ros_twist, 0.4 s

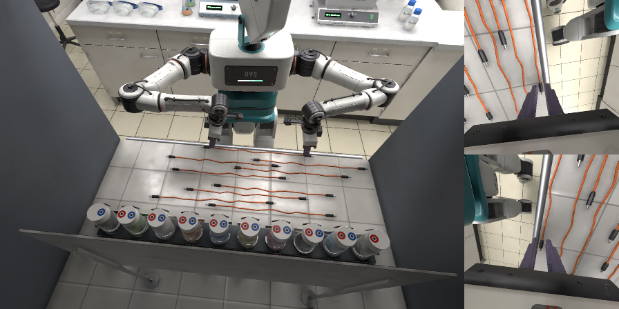R 298 -157 51, -9 -17 -98, 99 -7 -8, 22. L 332 253 51, -7 18 -98, -99 8 9, 22. Base. Camera 930 -70 907, -55 0 -83, -1 100 1

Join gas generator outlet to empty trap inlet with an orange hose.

right_twist: {linear: {x: -0.004, y: -0.041, z: -0.065}, angular: {x: -0.01, y: 0.01, z: -0.04}}
right_gripper: {position: 0.022}
left_twist: {linear: {x: 0.003, y: 0.025, z: -0.063}, angular: {x: 0.00, y: 0.00, z: 0.00}}
left_gripper: {position: 0.022}
cmd_vel: {linear: {x: 0.000, y: 0.000}, angular: {z: 0.000}}
